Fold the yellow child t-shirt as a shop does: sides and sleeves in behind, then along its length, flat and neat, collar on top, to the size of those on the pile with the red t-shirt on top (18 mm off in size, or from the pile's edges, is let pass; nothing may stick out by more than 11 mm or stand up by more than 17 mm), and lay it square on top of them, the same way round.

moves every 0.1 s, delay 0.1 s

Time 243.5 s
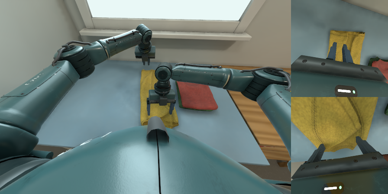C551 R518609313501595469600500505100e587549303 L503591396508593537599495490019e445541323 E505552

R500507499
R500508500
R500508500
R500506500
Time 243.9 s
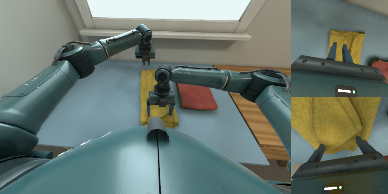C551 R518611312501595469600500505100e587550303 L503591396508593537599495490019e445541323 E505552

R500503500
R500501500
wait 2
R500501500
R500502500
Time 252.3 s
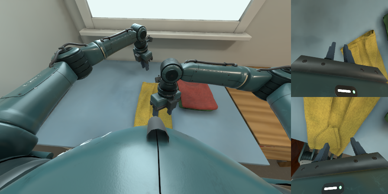C551 R520597306500598478586511550065e593546301 L501594386516598513564500423025e442543323 E505552

R517495547503482504500 L498504493497516503500
R514498544504483503495 L499503494498514503503
R512500542504483503500 L499504494498514502500e502497500
R510501540503484503496 L499505494498513502500
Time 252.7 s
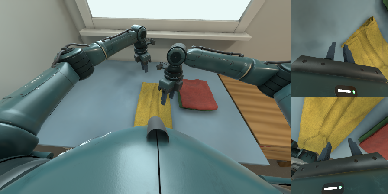C551 R528595325500598481571513569053e594543301 L501595383515599506545499411027e443543323 E505552

R508503538503484503500 L499506494498513502500
R508504537503485503495 L500507494497512502500
R507505536503485504500 L500507495497512502500
R506506535503486503496 L500507495498512502500
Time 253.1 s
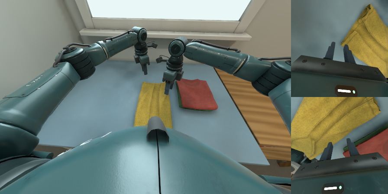C551 R532596341499599485553513584044e591543303 L500598381513599500527497404028e445543323 E505552

R505507533503487503500 L499507495499511502500
R504508532503487503497 L499507495498510502500
R504508530503488503500 L500506495498510502500
R504508528503489502497e484498506 L501506496498510502500
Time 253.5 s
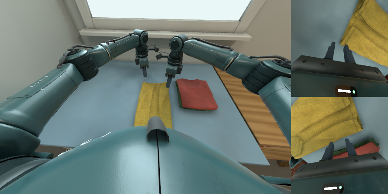C551 R535599355497599488535513593037e585544305 L500601379510599496511495401028e448544322 E505552

R503508525502489502500 L500506496499509501500
R502508523502490502500 L500506497499507501500
R501508521502492502500 L500505497499507501500
R501507519502493501496 L501504497499506501500
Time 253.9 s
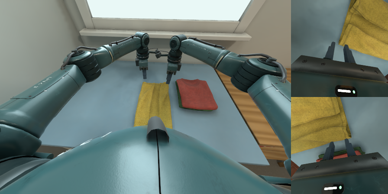C551 R536602365496599489521511597034e577544308 L500603377507600493500493400028e449545322 E505552

R501506517502494501500 L500504498499505501500
R500506514501495501500 L499504498499504501500
R500504508501497501500
hold
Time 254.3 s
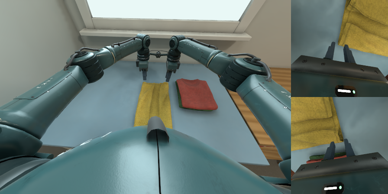C551 R537605373495599491511510599030e569544310 L500605376505599491491491401028e451545322 E505552

hold
hold
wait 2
L500499501
hold
